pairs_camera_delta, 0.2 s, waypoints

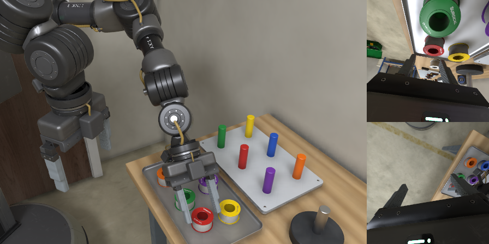R -177 73 605, 0 82 58, 44 -52 73, 110. L 40 195 723, 26 96 -4, 91 -24 33, 59. Camera 1366, 0 -82 -58

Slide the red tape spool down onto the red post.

R: position x=+0 y=+0 z=+0 | L: position x=-1 y=-3 z=+2 rotation rx=+1.0 ry=-1.6 rz=-0.8
